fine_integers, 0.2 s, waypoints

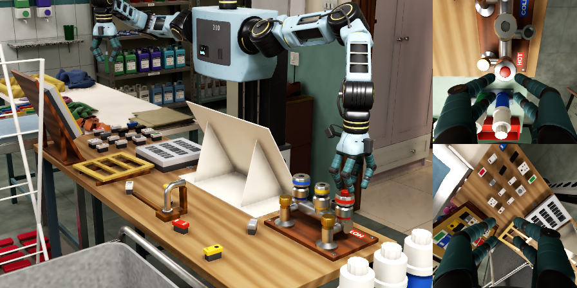R 321 -399 355, 0 0 -100, -71 71 0, 27, tips 19 -22 131, 19 22 131, -19 22 131, -19 -22 131. L 202 705 174, 0 0 -100, -100 0 0, 30, tips 19 23 131, 19 -23 131, -19 -23 131, -19 23 131. Base. Camera 1207 1537 684, -56 -77 -31, -81 59 -1
32092,-39898,35527,12044,-28978,-38,2724,1858,-2172,13122,1857,2171,13133,-1857,2174,13132,-1857,-2175,13132,20215,70475,17398,-22173,22201,24,2997,1863,2308,13108,1857,-2309,13092,-1857,-2336,13093,-1857,2283,13115,0,0,0

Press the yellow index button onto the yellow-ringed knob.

32096,-39906,35519,12046,-28983,-39,2727,1858,-2187,13126,1857,2166,13138,-1857,2166,13138,-1857,-2167,13138,20229,70454,18339,-22178,22209,2,3055,1863,2315,13105,1857,-2321,13093,-1857,-2350,13089,-1857,2335,13104,-8,-15,-1
